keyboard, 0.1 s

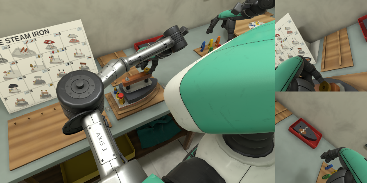R 322 413 652, 0 100 1, -45 -1 89, 96, tips 15 -12 123, 24 106 124, 6 106 125, -10 40 66, -21 39 59. L 26 503 570, -4 100 3, 79 5 -61, 11, tips 15 -28 124, 15 -63 125, 7 -44 70, -10 -40 61, -21 -39 56. Base. Camera 655, -1 75 67, 100 2 0

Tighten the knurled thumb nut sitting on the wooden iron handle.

L> d1 e13 x11 thumb 0 -2 0 index 0 1 -1 middle 0 0 -2 ring 0 0 -1 little -1 0 -2
